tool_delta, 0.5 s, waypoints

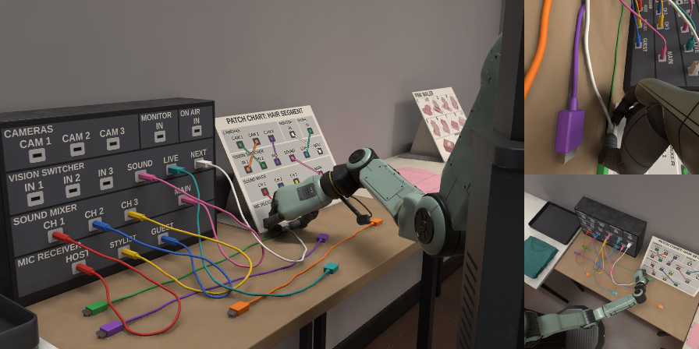R 50 416 1254, -28 69 66, -93 -5 -35, 5, tips 23 38 128, 25 73 131, 8 53 80, -13 49 71. Base. Camera 1205, 0 22 98, 100 0 0

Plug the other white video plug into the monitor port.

R462509450498501499495t501519491i503480489m500501497r500503496 B500500500
